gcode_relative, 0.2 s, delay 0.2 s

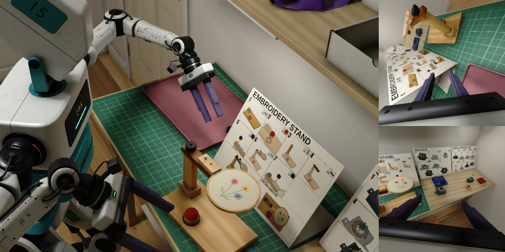R 461 -383 345, 76 7 -64, 9 -100 0, 128. L 505 258 155, 48 -57 -67, -70 21 -68, 45. Base. Camera 621 -1086 1275, -11 75 -65, 99 14 0

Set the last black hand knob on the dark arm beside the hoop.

T2 G91 G1 X11.1 Y20.5 Z-16.3 A-5.1 B7.7 C7.8 S45.4
